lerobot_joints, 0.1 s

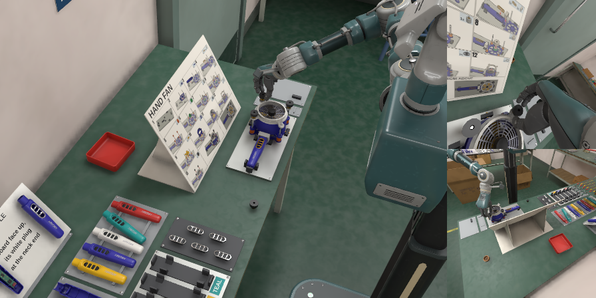R joints 73 80 -100 113 36 -66 96, 468 -408 862, 0 0 -100, 72 -69 0, 28, tips 15 25 124, 24 69 126, 6 68 126, -10 40 66, -21 39 60. Torso joints 715. Base. Camera 181 906 1963, 21 -66 -72, -94 -35 5
{"j1.pos": 73.3, "j2.pos": 80.1, "j3.pos": -100.2, "j4.pos": 112.8, "j5.pos": 35.5, "j6.pos": -65.9, "j7.pos": 96.4, "grip.pos": 29, "thumb_x.pos": 15.1, "thumb_y.pos": 25.2, "thumb_z.pos": 124.5, "index_x.pos": 23.8, "index_y.pos": 68.7, "index_z.pos": 125.7, "middle_x.pos": 6.5, "middle_y.pos": 68.4, "middle_z.pos": 125.6, "ring_x.pos": -9.7, "ring_y.pos": 40.3, "ring_z.pos": 65.6, "little_x.pos": -21.5, "little_y.pos": 39.2, "little_z.pos": 59.5, "t1.pos": 714.5, "forward.pos": 0.0, "left.pos": 0.0, "turn_left.pos": 0.0}

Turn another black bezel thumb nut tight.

{"j1.pos": 72.5, "j2.pos": 86.3, "j3.pos": -100.3, "j4.pos": 111.2, "j5.pos": 39.4, "j6.pos": -44.1, "j7.pos": 69.6, "grip.pos": 30, "thumb_x.pos": 14.5, "thumb_y.pos": 25.4, "thumb_z.pos": 124.7, "index_x.pos": 23.8, "index_y.pos": 68.7, "index_z.pos": 125.7, "middle_x.pos": 6.5, "middle_y.pos": 68.4, "middle_z.pos": 125.6, "ring_x.pos": -9.8, "ring_y.pos": 40.4, "ring_z.pos": 65.3, "little_x.pos": -20.7, "little_y.pos": 38.8, "little_z.pos": 59.6, "t1.pos": 714.5, "forward.pos": 0.2, "left.pos": 0.2, "turn_left.pos": 0.0}
